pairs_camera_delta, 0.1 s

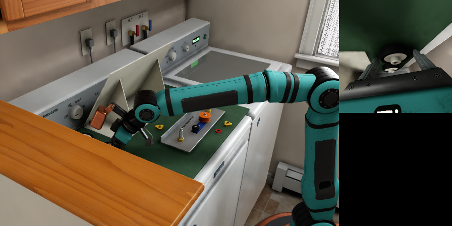R -208 121 1189, -61 64 47, -14 50 -86, 93. Camera 743, 3 -86 -51

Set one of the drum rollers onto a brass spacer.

position x=+0 y=+2 z=+1
